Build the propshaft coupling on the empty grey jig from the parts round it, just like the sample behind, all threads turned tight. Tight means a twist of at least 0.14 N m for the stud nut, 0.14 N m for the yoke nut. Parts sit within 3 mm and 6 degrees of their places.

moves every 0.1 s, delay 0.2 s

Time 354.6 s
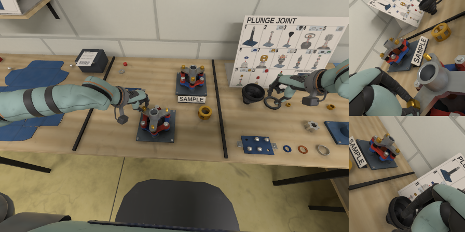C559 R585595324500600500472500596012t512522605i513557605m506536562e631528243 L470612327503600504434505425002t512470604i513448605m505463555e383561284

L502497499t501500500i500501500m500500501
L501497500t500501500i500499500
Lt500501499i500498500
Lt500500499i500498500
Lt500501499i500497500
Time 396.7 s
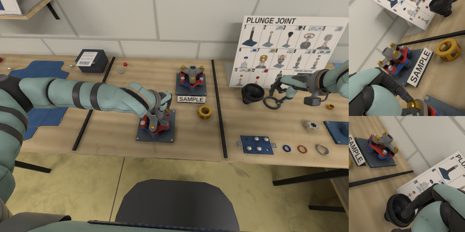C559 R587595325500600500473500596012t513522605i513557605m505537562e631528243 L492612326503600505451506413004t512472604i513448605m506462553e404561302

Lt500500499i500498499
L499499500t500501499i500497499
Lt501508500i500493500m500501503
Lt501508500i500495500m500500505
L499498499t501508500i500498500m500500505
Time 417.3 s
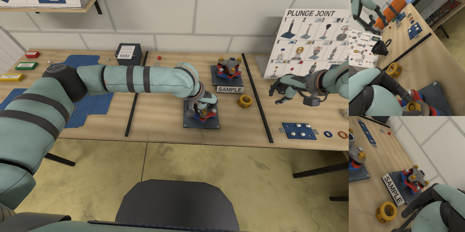C559 R587595325500600500473500596012t513522605i513557605m505537562e630528243 L529612322499600500404499473007t513475604i513448605m506463554e433563312

L494499514t500503500i500498500
L491498503t500501500
L492498487i500498500m500500501
L499498479i500498500m500499503
L508499478m500500502
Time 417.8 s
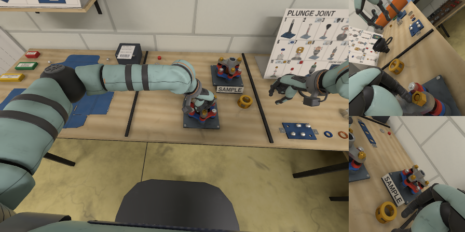C559 R587596325500600500473500596012t513522605i513557605m505537562e630528243 L526612324500600500404499473011t513478604i513445606m506463554e430563311

L513499485i501505499m500501504
L514498498m500500502
L508498512
L500499520m499500502
L490499519t499500500
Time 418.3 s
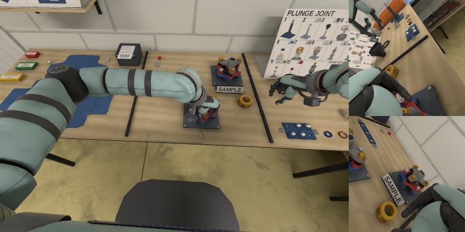C559 R587595325500600500473500596012t513522605i513557605m505537562e630528243 L531612320499600500404499473012t513478604i513443605m506463558e436563312

L484499514t494497500m500500502
L485499500t494495499m500500502
L489498486t498498500
L499498478t500499500
L508498477t501500500m500500501
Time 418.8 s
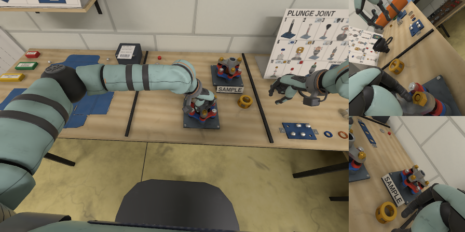C559 R587596325500600500473500596012t513522605i513557605m505537562e630528242 L526612324500600500404500472012t512478604i513444605m505463561e430563311

L513499485
L513499499m500500501
L508498513
L500498520
L490499519
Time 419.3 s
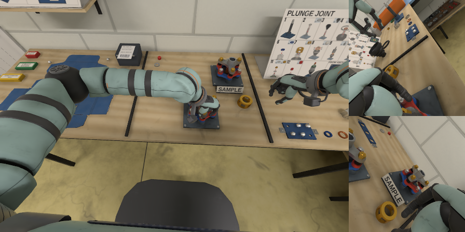C559 R587595325500600500473500596012t513522605i513557605m505537562e630528243 L531612320499600500404499473012t512478604i513443605m505463562e436563312

L484499514t494496500
L485499499t495495499
L490498485t499499500
L499498478
L507499477
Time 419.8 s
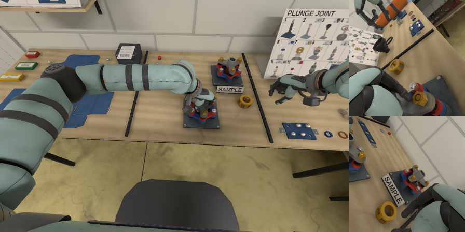C559 R587596325500600500473500596012t513522605i513557605m505537562e630528242 L526612324500600500404500472012t512478604i513443605m505463562e430563311

L513499486
L514498499
L508498512
L499499520
L490499519
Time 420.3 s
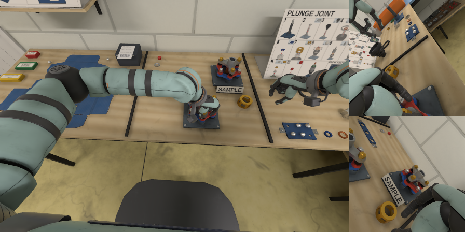C559 R587595325500600500473500596012t513522605i513557605m505537562e630528243 L531612320499600500404499473012t512478605i513443605m505463562e436563312

L484499514t495496499
L485499499t496495499
L489498486t499498500
L499498478
L508499477t501500500
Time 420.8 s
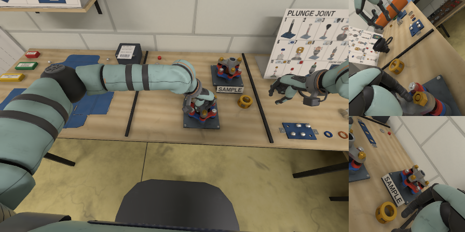C559 R587596325500600500473500596012t513522605i513557605m505537562e630528242 L526612324500600500404500473012t512478604i513443605m505463562e430563311

L513499485
L514498499
L508498513
L499499520
L490499519
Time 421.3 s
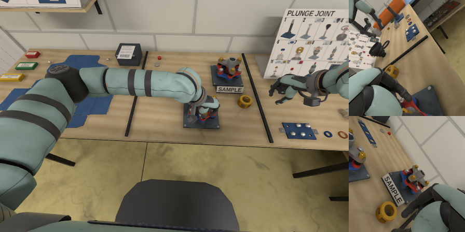C559 R587595325500600500473500596012t513522605i513557605m505537562e630528243 L531612320499600500404499473012t513477604i513443605m505463562e436563312

L484499514t494497499
L485499499t495495499
L490498486t499499500
L499498478
L507498477
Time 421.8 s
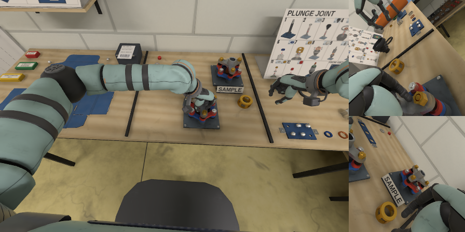C559 R587596325500600500473500596012t513522605i513557605m505537562e630528242 L526612324500600500404500473012t512478604i513443605m505463562e430563311

L513499485
L514499499
L508498513
L499498520
L490499519
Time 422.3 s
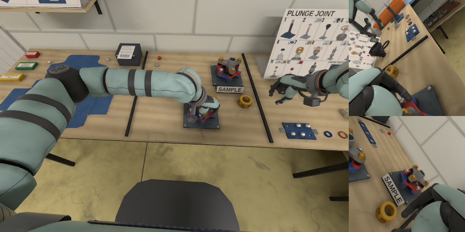C559 R587595325500600500473500596012t513522605i513557605m505537562e630528243 L531612320499600500404499473012t512478605i513443605m505463562e436563312

L484499513t495496499
L485499499
L490498486
L499498478
L507499477
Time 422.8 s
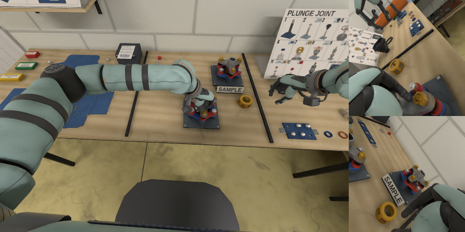C559 R587596325500600500473500596012t513522605i513557605m505537562e630528242 L526612324500600500404500473012t512478604i513443605m505463562e430562311

L513499485
L514498499i501504499
L508498513i500501500
L499499520
L490499519
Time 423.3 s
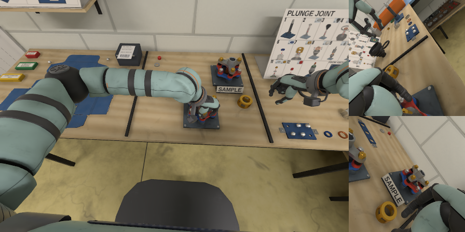C559 R587595325500600500473500596012t513522605i513557605m505537562e630528243 L531612320499600500404499473012t512478604i513444605m505463562e436563312

L485499515
L489499507
hold
hold
hold
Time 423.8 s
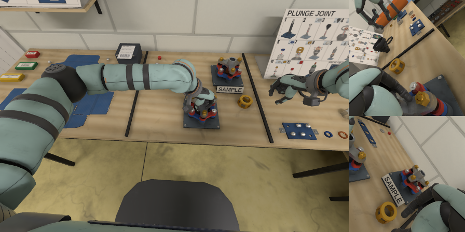C559 R587596325500600500473500596012t513522605i513557605m505537562e630528243 L527612327500600499404499473012t512478604i513443605m505463562e432562311

hold
hold
L495499491
L493498483
L499498478
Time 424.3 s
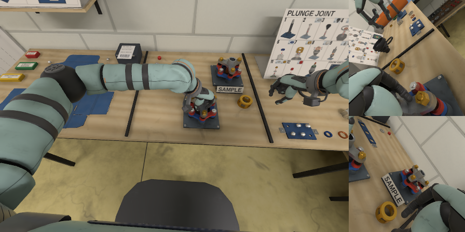C559 R587596325500600500473500596012t513522605i513557605m505537562e630528243 L527612326499600500404499473012t512478604i513443605m505463562e431563311

L507499478
L513499486i501506499
L514498499
L508498512i500501500
L499499520
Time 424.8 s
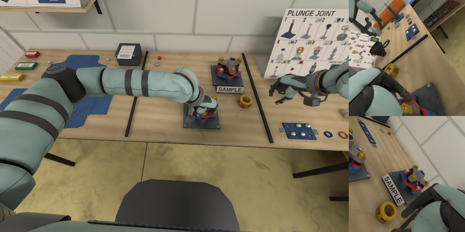C559 R587595325500600500473500596012t513522605i513557605m505537562e630528243 L530612318499600500404499473012t512478604i513443605m505463562e435563312

L490499519
L484499514
L485499499
L489498486
L499498478
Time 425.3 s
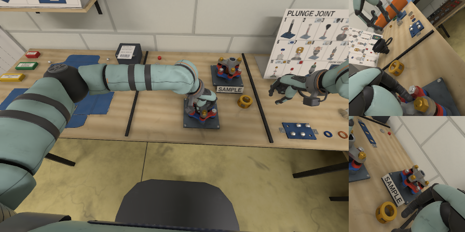C559 R587596325500600500473500596012t513522605i513557605m505537562e630528243 L527612326500600499404499472013t513479604i513443605m505463562e431562311

L508499477
L513499485
L513498499i501504499
L508498512
L500499520i500501500
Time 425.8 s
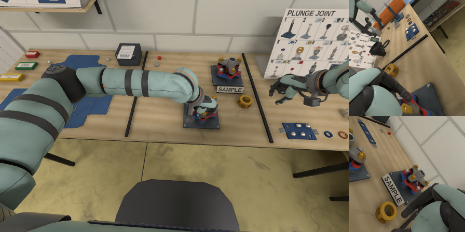C559 R587595325500600500473500596012t513522605i513557605m505537562e630528243 L530612318499600500404499473012t512478604i512443606m505463562e434563312

L490499519i500499500
L484499514
L485499499
L490498485
L499498478
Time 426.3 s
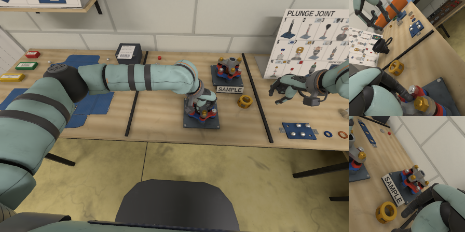C559 R587596325500600500473500596012t513522605i513557605m505537562e630528243 L527612326500600499404499472013t512478604i513443605m505463562e431562311

L508499477
L513499485i501506499
L513498499
L508498513
L500498521
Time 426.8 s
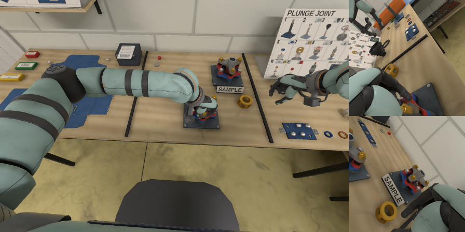C559 R587595325500600500473500596012t513522605i513557605m505537562e630528243 L530612318499600500404499473012t512478604i513443605m505463562e435563312

L490499519
L484499513i500500501
L485499499
L489498486
L499498478
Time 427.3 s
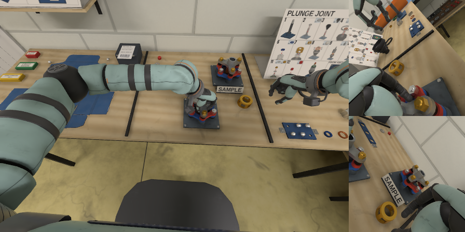C559 R587596325500600500473500596012t513522605i513557605m505537562e630528243 L527612326500600500404499472013t512479604i513443605m505463562e431562311

L508499477
L514499483
L514498498i501505498
L508498512i500501499
L499499521
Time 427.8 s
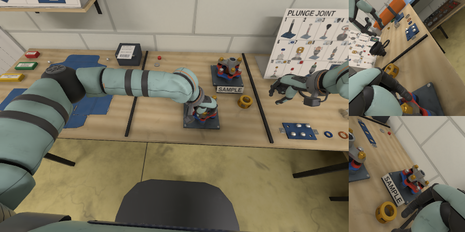C559 R587595325500600500473500596012t513522605i513557605m505537562e630528243 L530612318499600500404499472012t512478604i513443606m505463562e435563312

L490499519
L484499514
L485499500
L489498486
L499498478
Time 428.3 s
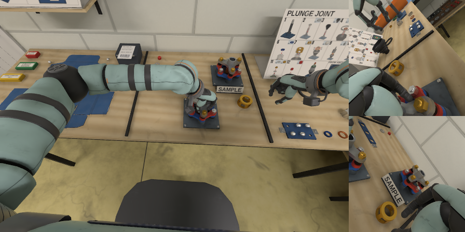C559 R587596325500600500473500596012t513522605i513557605m505537562e630528243 L527612326500600500404499472012t513478604i513444605m505463562e431562311

L508499477
L513499484i501507499
L513498498
L508498513i500501500
L500498521
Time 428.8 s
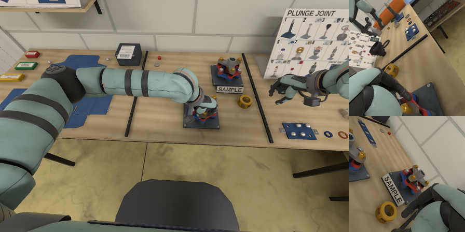C559 R587595325500600500473500596012t513522605i513557605m505537562e630528243 L530612318499600500404499473012t512478604i513443605m505463562e434563312

L490499519
L485499513501497500500
L492499498500486500500
L499499486500473500500t500499500
L502499487501467500500
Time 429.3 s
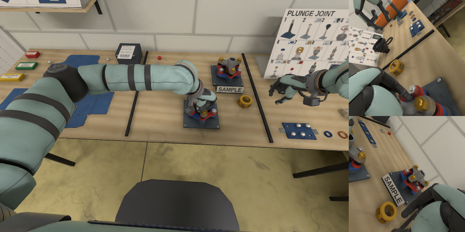C559 R587596325500600500473500596012t513522605i513557605m505537562e630528243 L528612326499600500405499468013t512478604i513443605m505463562e433562311

L500499494501468500500
L499499498500480499500
L499499499500492499500
hold
hold
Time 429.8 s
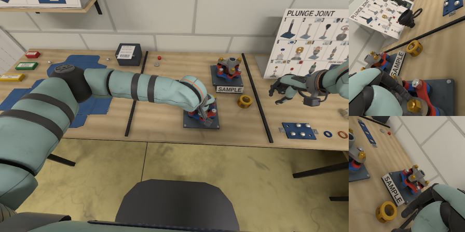C559 R587596325500600500473500596012t513522605i513557605m505537562e630528243 L528612322500600500430500428012t513478604i513443605m505463562e437563312

L500499499500496500500
L500499499500492500500
L500499499500494500500
Li500500501
hold
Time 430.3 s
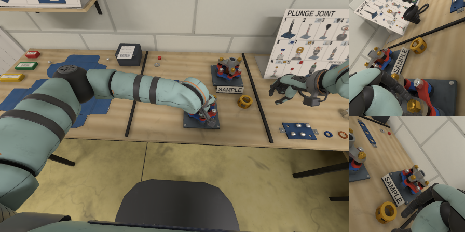C559 R587595325500600500473500596012t513522605i513557605m505537562e630528243 L528613322500600500436500423012t513478604i513444605m505463562e439563312

hold
Lt500497500i500503500
Lt500495500i500506500
Li500507500
Lt500496500i501507499
Lt500495498i501509497
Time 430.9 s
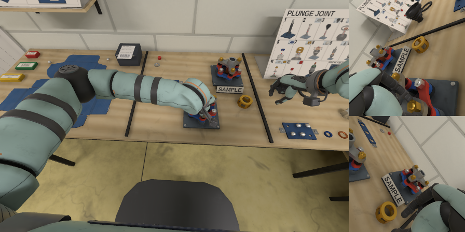C559 R587596325500600500473500596012t513522605i513557605m505537562e630528243 L528612322500600500437500423008t513475604i513446606m505463562e439563312

Lt502481493i504521491m500500498
Lt504469485i507532482m500500497
Lt504466482i507534479
L499499498500501500500i507534479m500500497
L499499499500509501500
L499499499500519501500m500500497
L499499499500523500500
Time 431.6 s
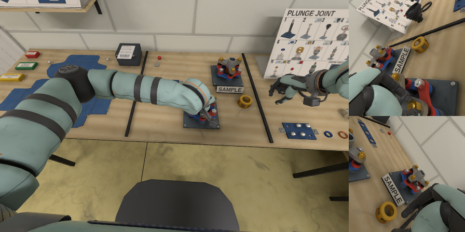C559 R587595325500600500473500596012t513522605i513557605m505537562e630528243 L528612322500600500432500426003t513472604i513450605m505463558e438563312

L499499499499523500500
L499499499499523500500m500500498
L500499499500523500500
L500499499500523500500
L499499498500522500500m500500498
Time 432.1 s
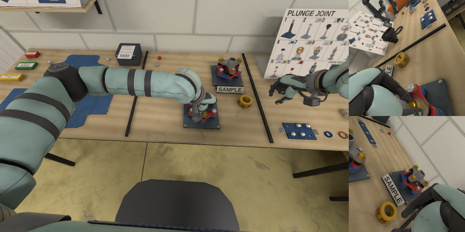C559 R587595325500600500473500596012t513522605i513557605m505537562e630528243 L529612323499600500408499461003t516472604i513450605m505463556e434562312

L500499498500514499500
hold
hold
hold
L499499497500509501500t498467482m500499499
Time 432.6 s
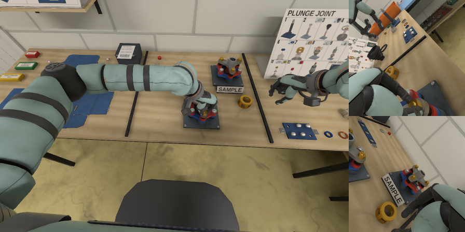C559 R587595325500600500473500596012t513522605i513557605m505537562e630528242 L529612323500600500402500481003t518472604i513450605m506463554e433562311

L500499497500516501500
L500499497500512500500
hold
Lt497467482i507534479
hold
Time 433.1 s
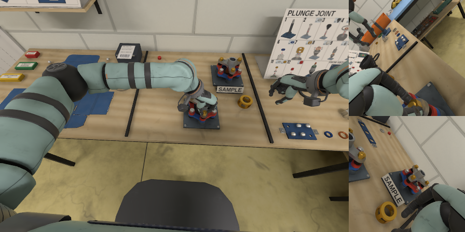C559 R587596325500600500473500596012t513522605i513557605m505537562e630528242 L529612323500600500400500496004t518472604i513450605m506462553e434562311

L499499498500501500500
L499499498500507500500
L499499497500513501500t496467482
L500499497500510501500
hold
L499499497
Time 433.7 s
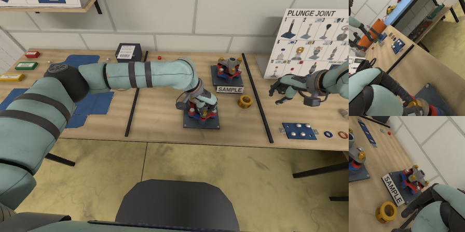C559 R587596325500600500473500596012t513522605i513557605m505537562e630528242 L529612323500600499400500507004t518472604i513450605m506462553e435563311

hold
Lt497475489i506528486
L499498497t498491497i502510497
Lt500501500i500499500
L499498498t500501500i500499500
Lt500502500i500499500
Lt500502500i500499500
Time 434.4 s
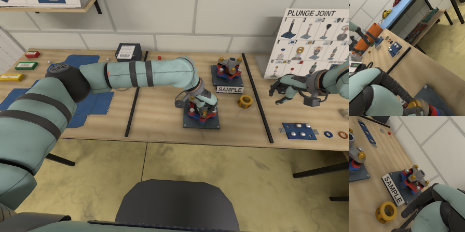C559 R587595325500600500473500596012t513522605i513557605m505537562e630528242 L529612322500600499400500509007t518474604i513447606m506462553e435563311

Lt499505500i500495500m500500501
Lt497505500i500494499m500499503
Lt496504500m500501504
Lt496501500i500498499m500502506
L499498499501496498500t498502500i500498500m500501506
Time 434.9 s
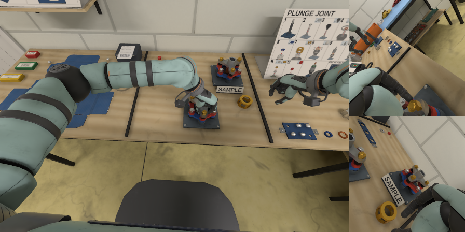C559 R587595325500600500473500596012t513522605i513557605m505537562e630528243 L529612323500600499400500509015t516479604i513442605m506462555e435563312

L498499499501491497500t499502500
L498499500500489496500t499502500m500500503
L498499501500490496500
hold
L499499499500498499500
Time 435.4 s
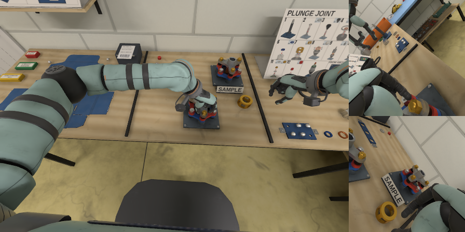C559 R587595325500600500473500596012t513522605i513557605m505537562e630528243 L529612323505600500400505495017t513481604i513440605m506463562e431563311

hold
hold
L498498499500497500500
L498499499500495501500
L499499499501496500500
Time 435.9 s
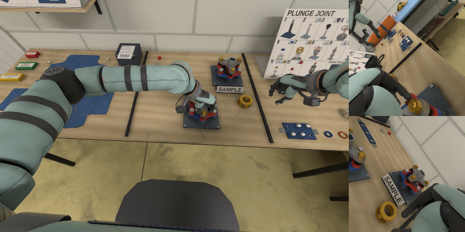C559 R587596325500600500473500596012t513522605i513557605m505537562e630528243 L528612323506600500401506491017t513482604i513440605m506464562e431564311

hold
L499498499500500500500
hold
hold
L499499499t500497500i500502500
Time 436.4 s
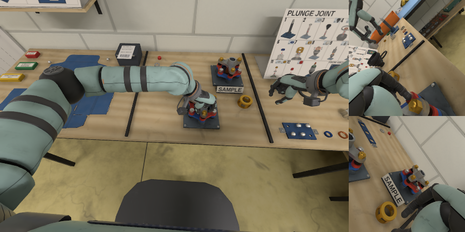C559 R587596325500600500473500596012t513522605i513557605m505537562e630528243 L529612323505600501401505488017t513482604i513440605m506464562e431563311

Lt500495500i500504500
hold
Lt500496500i500504500
Lt500496500i500504500
Li500504500
Lt500497500i500504500
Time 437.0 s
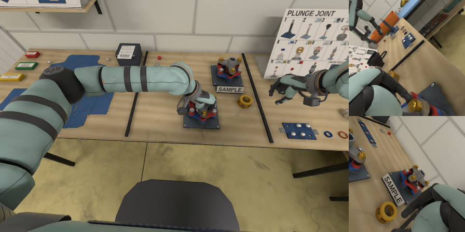C559 R587595325500600500473500596012t513522605i513557605m505537562e630528243 L529612323505600501401505488009t513476604i513445605m506464562e431563311

Lt499502500i500504500
Lt500502500i501505500
Lt502483494i503516494m500500499
Lt504466485i506530483m500500497
Lt505464482i507532480
Lt504466482m500500497
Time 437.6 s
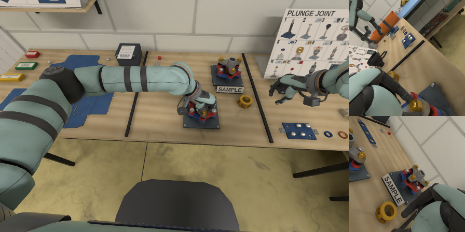C559 R587596325500600500473500596012t513522605i513557605m505537562e630528243 L529612323505600501401505488005t513474604i514450605m506463561e431563311

L499498497t504463478i508534476m500500497
L499498495t503468484i507530482
L499499494t502476489i505524487m500500497
L500498493t502474488i505527486
L500498493t504470485i507531482m500500497
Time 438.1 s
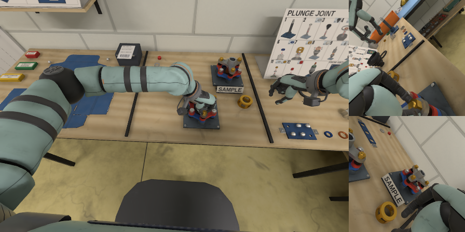C559 R587596325500600500473500596012t513522605i513557605m505537562e630528242 L528613322505600501401505488003t513472604i513449605m506463557e431563311

Lt505466481i508534478
Lt507463477i509537473m500500498
Lt507460473i510540469m500499498
hold
L500498494500503500500
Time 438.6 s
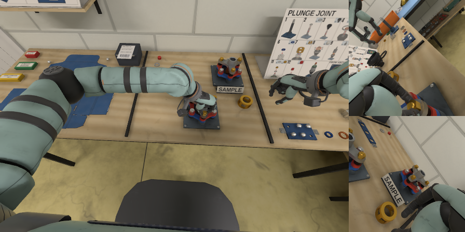C559 R587596324500600500473500596012t513522605i513557605m505537562e630528242 L529613322505600501401505488003t512472604i513449605m506463553e431563310

L500498494500506500500t507461474
L501498494
hold
hold
L501498493
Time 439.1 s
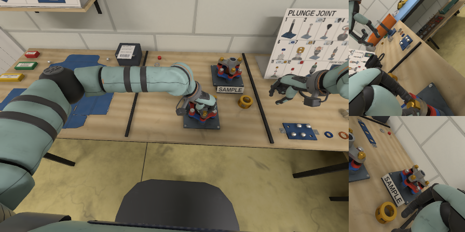C559 R587596324500600500473500596012t513522605i513557605m505537562e631528242 L529613321505600501400505492003t512471603i513448605m506462552e431563310

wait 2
L500498496t505469483i508534479
L500497499t501488496i502513495
Lt500501500i500499500
L500497498500501500500i500498500
Lt500501499i500498500
Lt500501499i500498500
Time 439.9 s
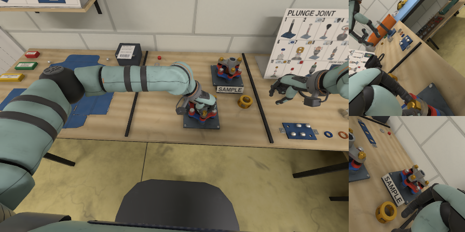C559 R587595325500600500473500596012t513522605i513557605m505537562e630528242 L528612322505600501400505492006t512474604i513447605m506462552e431563311

Lt500506500i500494500m500500502
Lt500507500m500501505
L498497499t500506501i500496500m500502506
L493490499t500508501i500493500m500501506
L486481500t500511501i500489500m499500505
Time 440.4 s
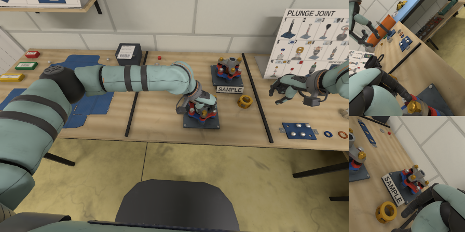C559 R587596325500600500473500596012t513522605i513557605m505537562e630528243 L529612322505600501400505493015t512480603i513441605m506463555e431563311

L471475501
L457472502m500500502
L448470502
L444470502m500500501
L447472502
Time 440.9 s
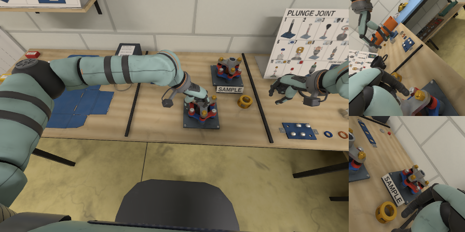C559 R587596325500600500473500596012t513522605i513557605m505537562e630528243 L514601323505600501400505493031t512491605i513430605m505464561e414554308

L453475502
L465481501
L478487500
L489493500
hold
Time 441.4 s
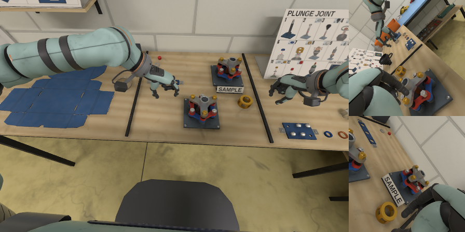C559 R587595325500600500473500596012t513522605i513557605m505537562e631528243 L491589325505600501400505493032t512491605i513430605m505464562e396547299

L499499499
hold
hold
hold
hold
